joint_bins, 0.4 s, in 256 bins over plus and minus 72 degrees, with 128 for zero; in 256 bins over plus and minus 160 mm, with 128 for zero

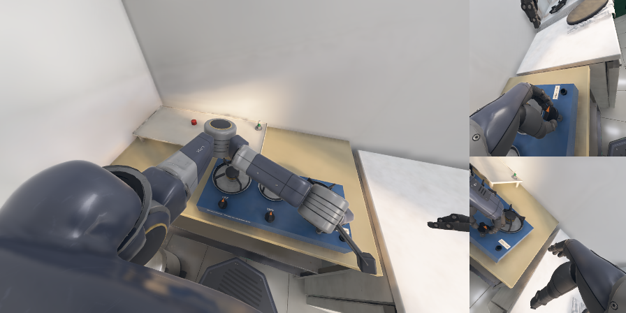R joints 86 57 -47 119 77 -103 -6, 368 -350 225, 0 0 -100, 94 34 0, 96, tips 15 -12 123, 21 106 124, 4 106 125, -13 107 122, -28 104 102. L joints 0 75 -90 105 43 -78 67, 354 -140 113, -2 0 -100, -77 64 1, 26, tips 15 -26 124, 24 -67 125, 6 -66 125, -10 -42 56, -22 -42 51. Torso joints 633. Base. Head 28 50. Camera 101 34 610, 57 30 -77, 47 -88 0

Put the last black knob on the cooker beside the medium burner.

128 128 128 128 128 128 128 255 128 128 128 128 128 128 128 128 128 128 128 128 128 128 128 129 127 128 128 128 128 128 29 128 128 128 128 128 128 128 128 128 128 128 128 128 128 128 128 128 128 128 128 128
